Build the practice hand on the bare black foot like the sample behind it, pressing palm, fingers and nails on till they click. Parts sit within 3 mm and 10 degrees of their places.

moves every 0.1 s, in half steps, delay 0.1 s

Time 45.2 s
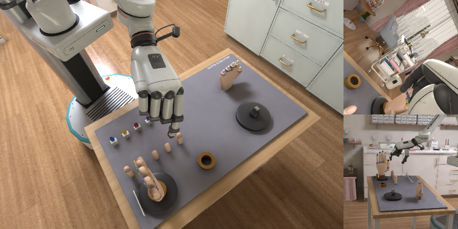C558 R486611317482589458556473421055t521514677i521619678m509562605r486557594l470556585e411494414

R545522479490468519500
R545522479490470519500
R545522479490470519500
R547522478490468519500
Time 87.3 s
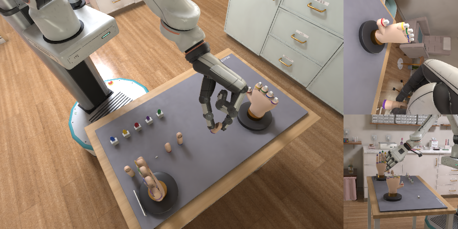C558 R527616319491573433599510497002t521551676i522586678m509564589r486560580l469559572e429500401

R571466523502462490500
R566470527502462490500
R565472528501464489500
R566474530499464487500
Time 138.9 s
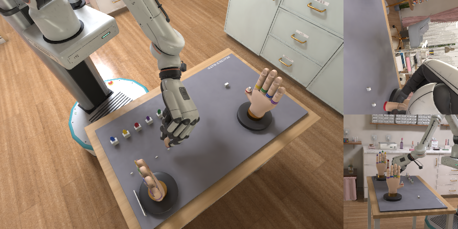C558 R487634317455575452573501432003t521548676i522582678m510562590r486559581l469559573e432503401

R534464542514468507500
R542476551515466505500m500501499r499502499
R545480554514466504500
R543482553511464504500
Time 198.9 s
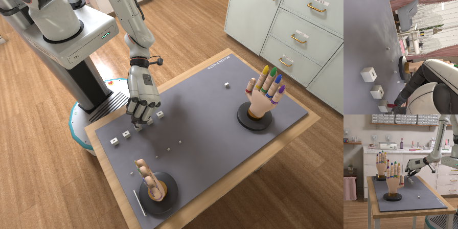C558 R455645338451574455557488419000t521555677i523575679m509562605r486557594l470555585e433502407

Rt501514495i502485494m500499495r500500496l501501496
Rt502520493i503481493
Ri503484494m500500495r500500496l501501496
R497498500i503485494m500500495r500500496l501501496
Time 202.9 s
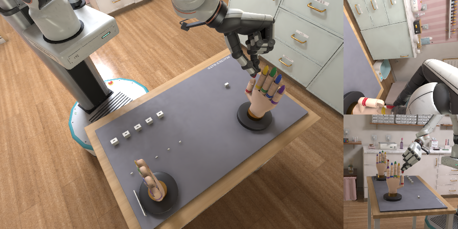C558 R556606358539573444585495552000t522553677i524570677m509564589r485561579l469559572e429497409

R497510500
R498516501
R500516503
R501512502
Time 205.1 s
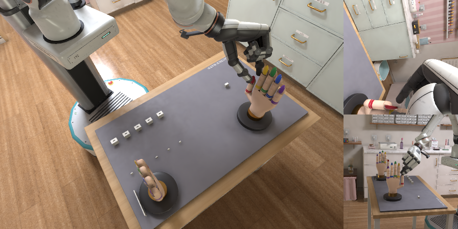C558 R556611358540573445585493552012t521542676i522589678m509562598r486558586l469558577e431499407

R478482487t500505500l500500504
R481492490m500500503r500500503l500500503
R486508493m500500502r500500503
R490522495t500501500r500500503
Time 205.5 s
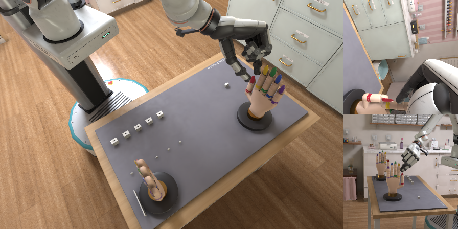C558 R552609355540573445585493552005t522547677i522586678m509561605r486558590l469556583e428497407

R490530495l501499501
R490538495i500499500r500499502
R489548496
R489548496
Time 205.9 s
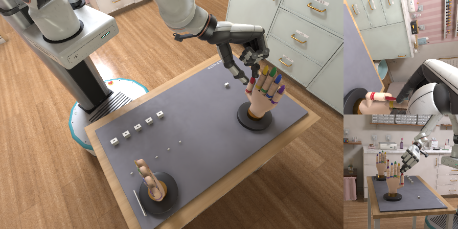C558 R552611355543571444584491553005t522548677i522586678m509562606r486558593l470555585e429498405

R489542496
R499496496i501492498
R499456498i502490498
R502458499i502489497
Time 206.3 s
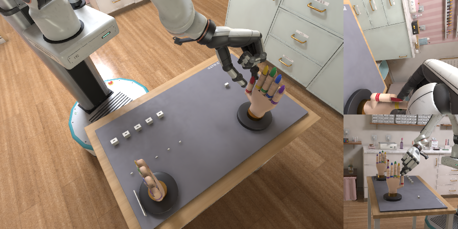C558 R551614355541573445585492553008t522548677i521592680m509562606r486557593l470555585e429499405

R498476501i501492498
Ri499500500
Ri499503501
hold
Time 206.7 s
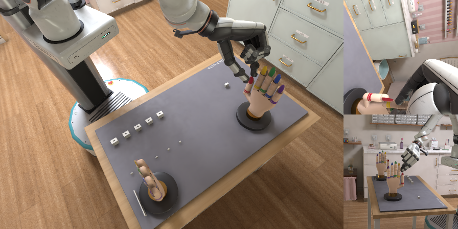C558 R551608355540573445585493552003t522547677i523581677m509562606r486557593l470555585e427497407

Ri500502500
Ri500502500
R498498501
hold
hold
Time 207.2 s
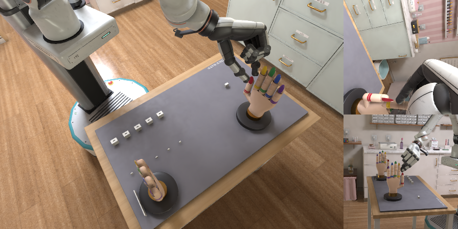C558 R552608355540573445585493552004t522548677i522585678m509562606r486557593l470555585e427497407

hold
R488486505t500494500i499506500
R478470508t500488500i499512500
R463448516t500487500i499513500
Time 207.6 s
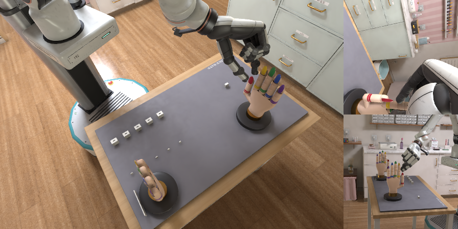C558 R550605356541573444585493552012t521542677i522590678m509562606r486557593l470555585e425495408

R452438521501500502500
R446430523
R447432522501502502500
R459448517
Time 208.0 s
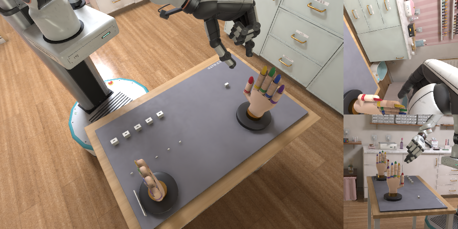C558 R539591361541573445585492552025t521534677i522599678m509562606r486557593l470555585e411485415

R474468512
R487486506
hold
hold
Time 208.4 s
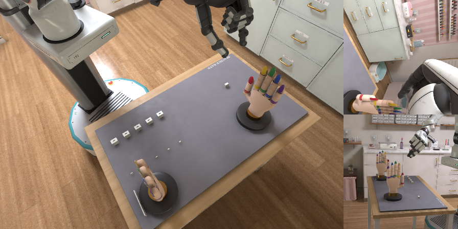C558 R536587363540573445585493552025t521534677i522599678m509562606r486557593l470555585e407483417

hold
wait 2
R496498498
hold
hold
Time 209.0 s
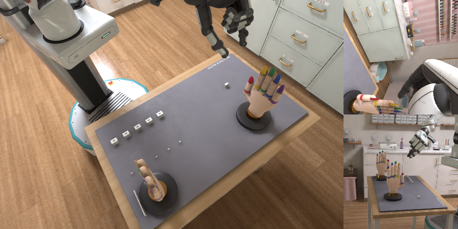C558 R536587362540573445585493552025t521534677i522599678m509562606r486557593l470555585e407483417

hold
hold
hold
hold
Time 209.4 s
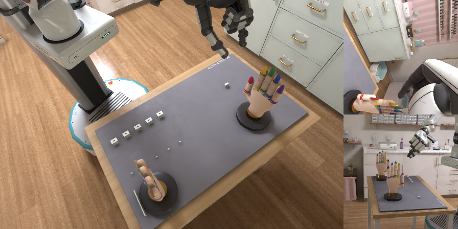C558 R536587362540573445585493552025t521534677i522599678m509562606r486557593l470555585e407483417

hold
hold
hold
hold
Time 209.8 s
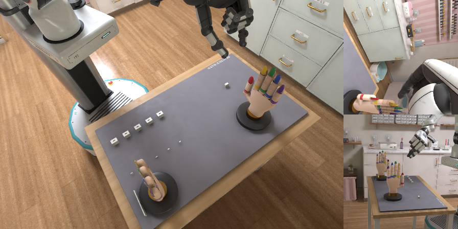C558 R536587362540573445585493552025t521534677i522599678m509562606r486557593l470555585e407483417

done
